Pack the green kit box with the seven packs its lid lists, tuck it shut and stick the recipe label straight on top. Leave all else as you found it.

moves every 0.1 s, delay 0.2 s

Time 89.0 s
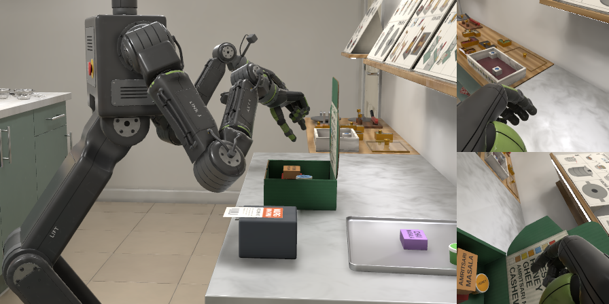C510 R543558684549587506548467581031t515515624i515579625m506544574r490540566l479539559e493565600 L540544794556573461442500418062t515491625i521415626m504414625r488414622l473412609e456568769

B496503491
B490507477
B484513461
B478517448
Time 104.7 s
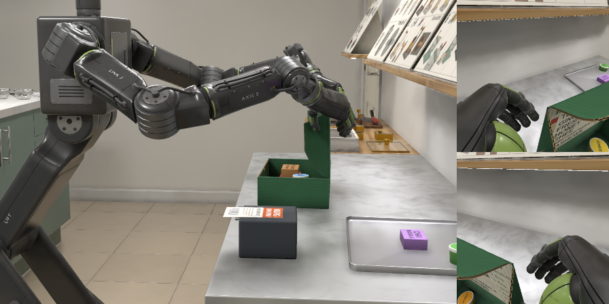C510 R557550649502575566599492507040t514519624i521574625m504574625r488575622l473577610e461535593 L566548718481574435408509538040t515481624i521425625m504426625r488425621l472423609e483534784

R481505514496504494500 L478505497503498492500t501490498i500505499m500503499
R474508510493504491500t504501500e481506485 L474508501504498489500t501503500i500499500m500499500
R471511507492504490500t504500500 L472511502504498487500t501507501r500499500
R472514506491503489500i500501500 L472514502505498487500t501509502i500498501
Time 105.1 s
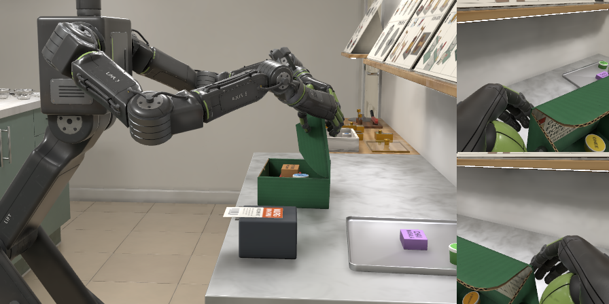C510 R553551655508577564599487502037t513521624i521573625m504573625r488574622l473576610e458538591 L561550715487577438408515537032t515475624i521428625m504428625r488426621l472424609e479537788

R474517506491502489500t503499500 L474517502505499487500t501506501
R476520505490501489500t502497500i500501500m500502500r500502500l500502500 L477519502505499487500t501505500i500499500m500499500r500499500l500498500
R478522504489500488500i500501500 L480520502506499486500t501503500
R481523503489499488500t502497501 L482520502506500486500i500500499
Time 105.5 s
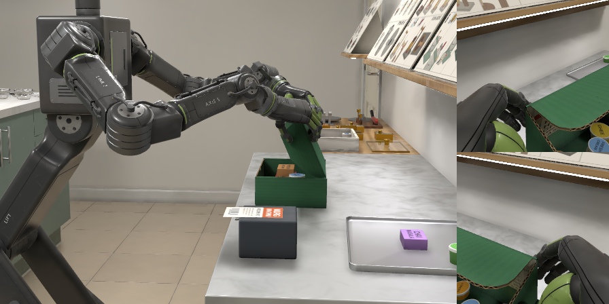C510 R540558658526582551595469501039t515521624i521575625m504574625r488574622l473576610e448543586 L549557716508582444413533536043t515483625i521424626m504426625r488425621l472424609e467542799

R485519503491499491500 L486516501505501489500t501500500i500501500
R490514502493499494500 L490510502504500493500i500501500r500503500l500504500
R495508501496499497500 L494499506502500496500t501499500r500502500l500502500
R498504500498499499500i500499500 L496489510501499498500i500499500m500498500r500499500l500499500
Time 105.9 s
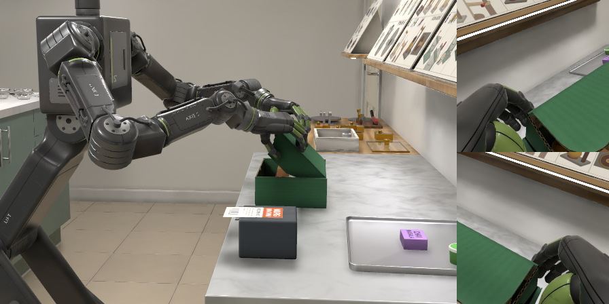C510 R534566658538584539589456507044t515518625i521576625m504576625r488576622l473578610e439550585 L543565718523584451420545539046t515486625i521424625m504425625r488425621l472422609e458547803

Rt502501500i500498500 L493477509502496498500r500495500l500495500
L489469505503493497500t500499500m500498500
L486465502504491496500i500499500e499498502
L485466499504490495500m500499500
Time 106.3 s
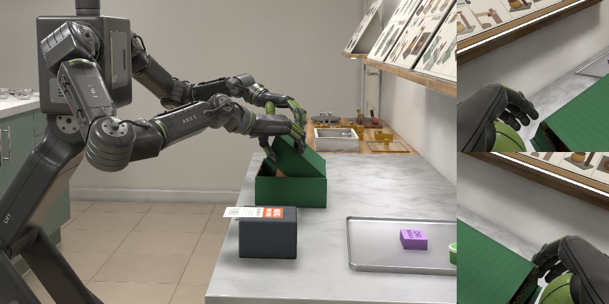C510 R533567659540584538588454510044t515517625i521576625m504576625r488576622l473578610e438551585 L540559721529584454420547537047t515485625i521423625m504423625r488423621l472421609e455546806

Rt501501499i500497499m499498499 L484475491505489495500
L483487481505488495500
Rt501502499 L481496469505487494500
Ri500499500m500499500r500496500l500497500 L479501462506487494500
